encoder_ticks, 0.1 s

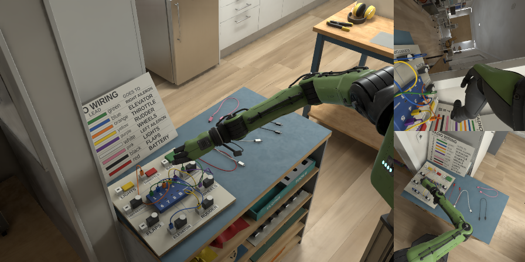R joints -18 58 98 -7 11, 510 -460 1066, 64 -42 -64, 73 59 34, 21, tips 17 22 107, 17 72 108, 6 44 74, -10 40 66. Torso joints 890. Base. Camera 638 396 1941, -17 -73 -66, -96 26 -4
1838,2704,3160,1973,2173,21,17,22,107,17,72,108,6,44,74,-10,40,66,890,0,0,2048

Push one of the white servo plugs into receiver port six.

1757,2817,3115,2123,2296,10,17,30,106,17,65,108,6,44,74,-10,40,65,890,0,0,2048
